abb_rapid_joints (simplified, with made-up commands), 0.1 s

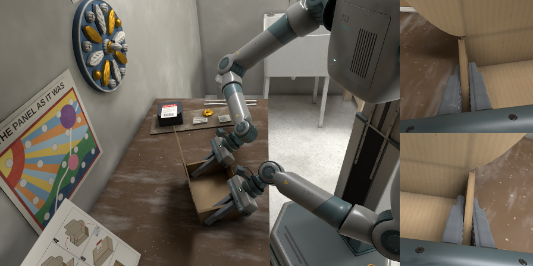R joints 48 31 -97 106 -11 -78 100, 621 -119 25, 82 -2 -57, -2 -100 0, 9. L joints 19 24 -56 106 -20 -66 64, 626 106 28, 83 -2 -55, -2 -100 0, 9. Torso joints 825. Base. Camera 710 668 820, -13 -78 -61, -97 24 -10
T_ROB_R: MoveAbsJ [47.9,30.7,-97.2,106.4,-11.1,-77.8,99.6], v10, fine, tool0;
T_ROB_R: g_MoveTo 9.3;
T_ROB_L: MoveAbsJ [18.7,23.7,-55.8,105.8,-20.2,-66.4,64.4], v10, fine, tool0;
T_ROB_L: g_MoveTo 9.3;
Set_torso [825.4];
Set_base [0.0,0.0,0.0];

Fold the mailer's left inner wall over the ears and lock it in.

T_ROB_R: MoveAbsJ [47.0,30.7,-97.9,105.2,-14.4,-77.3,100.9], v60, fine, tool0;
T_ROB_R: g_MoveTo 8.0;
T_ROB_L: MoveAbsJ [16.8,22.9,-56.1,101.7,-26.7,-61.3,68.3], v200, fine, tool0;
T_ROB_L: g_MoveTo 8.7;
Set_torso [823.6];
Set_base [0.0,-0.1,0.0];
